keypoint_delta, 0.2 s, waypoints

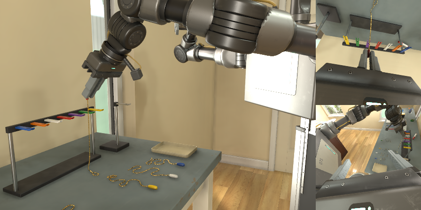R 134 -90 1058, -5 45 -89, -100 -6 3, 110. L -192 98 750, -56 79 25, -48 -6 -88, 8. Camera 333, 0 18 98, 100 1 0

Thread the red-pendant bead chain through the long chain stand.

R500500500 L500506499504502507495499494
